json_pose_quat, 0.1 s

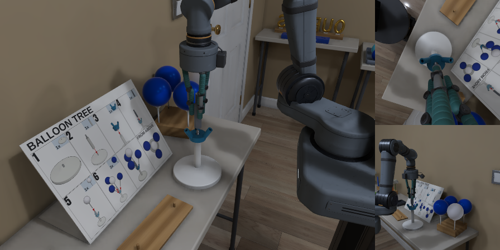R 451 3 1015, 0 0 -100, 45 89 0, 20. Base. Camera 247 729 1440, 26 -81 -53, -95 -30 -1
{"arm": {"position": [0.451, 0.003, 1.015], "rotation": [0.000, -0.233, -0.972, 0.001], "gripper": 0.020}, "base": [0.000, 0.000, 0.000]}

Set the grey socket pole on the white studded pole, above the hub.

{"arm": {"position": [0.451, 0.003, 1.005], "rotation": [-0.002, -0.233, -0.972, 0.000], "gripper": 0.013}}
